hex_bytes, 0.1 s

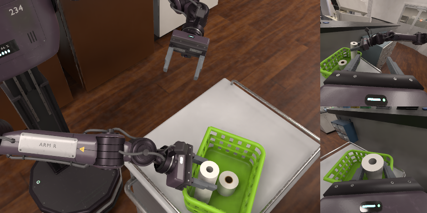R 135 723 334, 88 46 -10, -11 0 -99, 50. L 60 595 598, -27 23 -93, -96 -12 25, 79. Camera 1818, 0 79 62, 100 0 0

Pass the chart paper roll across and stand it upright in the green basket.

7D57FD814800800800A1E800800800800800800485
